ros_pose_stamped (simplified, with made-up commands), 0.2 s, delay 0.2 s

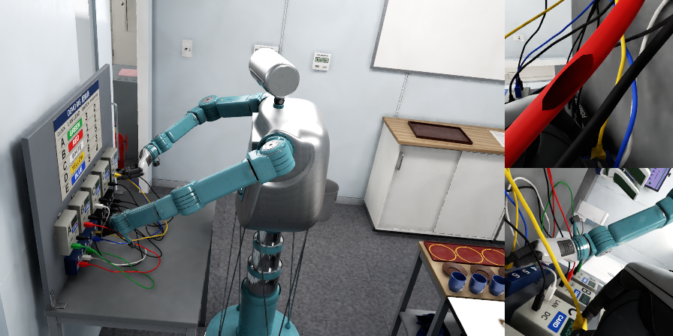R 598 -25 253, 88 36 -31, -37 93 0, 3, tips 16 35 124, 16 60 125, 7 45 62. L 639 98 65, 72 -7 -69, 9 100 -1, 0, tips 17 -37 124, 16 -59 126, 7 -45 63. Base. Camera 166 1502 1138, -4 -89 -46, -99 -1 10
right_pose: {position: {x: 0.5980, y: -0.0249, z: 0.2527}, orientation: {x: -0.155, y: 0.795, z: 0.112, w: 0.576}}
right_gripper: {position: 0.0027}
right_thumb: {thumb_x: 0.0156, thumb_y: 0.0349, thumb_z: 0.1241}
right_index: {index_x: 0.0159, index_y: 0.0604, index_z: 0.1252}
right_middle: {middle_x: 0.0070, middle_y: 0.0448, middle_z: 0.0623}
left_pose: {position: {x: 0.6388, y: 0.0983, z: 0.0653}, orientation: {x: 0.039, y: 0.918, z: -0.023, w: 0.393}}
left_gripper: {position: 0.0003}
left_thumb: {thumb_x: 0.0171, thumb_y: -0.0368, thumb_z: 0.1240}
left_index: {index_x: 0.0157, index_y: -0.0592, index_z: 0.1259}
left_middle: {middle_x: 0.0069, middle_y: -0.0450, middle_z: 0.0631}
base: {forward: 0.0000, left: 0.0000, turn_left: 0.000}

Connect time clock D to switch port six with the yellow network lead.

right_pose: {position: {x: 0.5992, y: -0.0247, z: 0.2519}, orientation: {x: -0.155, y: 0.795, z: 0.112, w: 0.575}}
right_gripper: {position: 0.0000}
right_thumb: {thumb_x: 0.0169, thumb_y: 0.0419, thumb_z: 0.1220}
right_index: {index_x: 0.0169, index_y: 0.0535, index_z: 0.1231}
right_middle: {middle_x: 0.0069, middle_y: 0.0449, middle_z: 0.0622}
left_pose: {position: {x: 0.6490, y: 0.1013, z: 0.0673}, orientation: {x: 0.039, y: 0.918, z: -0.021, w: 0.394}}
left_gripper: {position: 0.0000}
left_thumb: {thumb_x: 0.0209, thumb_y: -0.0756, thumb_z: 0.1030}
left_index: {index_x: 0.0243, index_y: -0.0202, index_z: 0.1026}
left_middle: {middle_x: 0.0069, middle_y: -0.0455, middle_z: 0.0625}
base: {forward: 0.0001, left: 0.0000, turn_left: 0.000}
